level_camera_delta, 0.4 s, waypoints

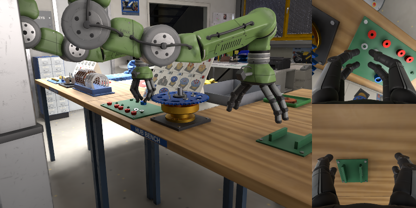R 292 222 731, 1 100 0, -60 1 80, 126, tips 19 -81 143, 18 80 143, -18 81 143, -18 -81 143. L -67 260 1135, 0 100 -1, -91 0 41, 20, tips 18 18 146, 18 -18 146, -18 -18 146, -18 18 146. Base. Camera 1183, -1 25 97, 100 3 0

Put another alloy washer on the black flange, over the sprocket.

R500500500500500500500t500499500i500501500m500500500r500500500 L499541501t500500500i500499500m500500500r500500500 B500500500
